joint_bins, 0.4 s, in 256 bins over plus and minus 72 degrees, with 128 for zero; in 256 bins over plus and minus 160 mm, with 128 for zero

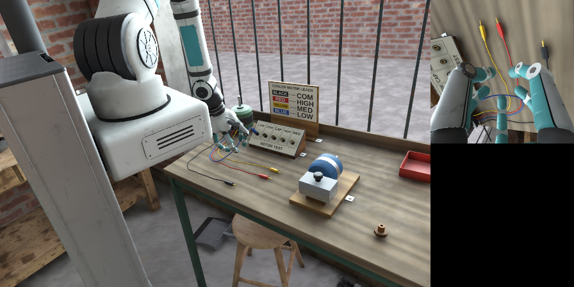R joints -41 53 117 -92 15 9, 448 245 121, 30 -9 -95, -49 84 -24, 48, tips 0 -32 146, 30 -10 147, 19 26 147, -19 26 147, -30 -10 147. Torso joints 927. Base. Camera -92 -560 663, 43 77 -48, 82 -56 -15

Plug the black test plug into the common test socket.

107 145 114 184 167 107 78 128 128 128 128 128 128 128 128 128 128 128 128 128 128 128 128 128 128 128
